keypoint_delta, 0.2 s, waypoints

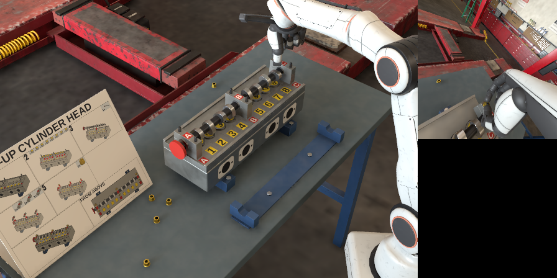R 204 992 1411, 0 100 0, 19 0 98, 0, tips 20 50 155, 28 79 158, 9 63 99, -14 58 88, -31 58 80. Base. Camera 1178, 0 68 73, 100 0 0

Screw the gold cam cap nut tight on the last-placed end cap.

R499500500500500500500500500t506507497i499494497m500500499r500499500l501500500 B500500500
